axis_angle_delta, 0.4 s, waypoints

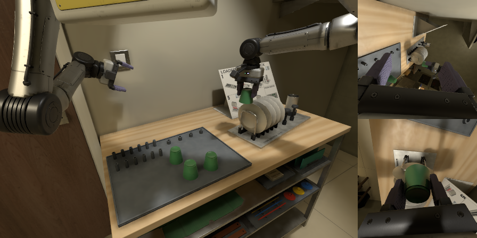R 343 -268 232, 0 0 -100, 44 90 0, 48. L 276 248 309, 65 -61 -45, 24 -39 89, 94. Base. Camera -400 -182 474, 86 25 -45, 25 -97 -6

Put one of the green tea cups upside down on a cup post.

right position: 8.8 -12.0 0.4; rotation: -0.04 0.00 1.00 13.8; gripper: 3.8
left position: 0.0 0.0 0.0
base: 0.0 0.0 0.0
